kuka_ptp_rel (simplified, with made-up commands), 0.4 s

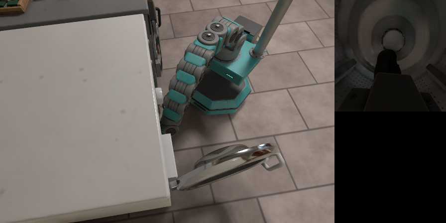R joints 2 28 -6 17 53 -25 -20, 892 -136 393, 78 -63 4, -63 -78 -3, 10. Torso joints 201. Camera 862 304 1277, -33 -32 -89, -66 75 -3

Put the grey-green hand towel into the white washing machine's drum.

PTP_REL {A1 -0.30, A2 0.27, A3 0.25, A4 -0.26, A5 0.37, A6 -0.04, A7 -0.60}
GRIP(6.3)
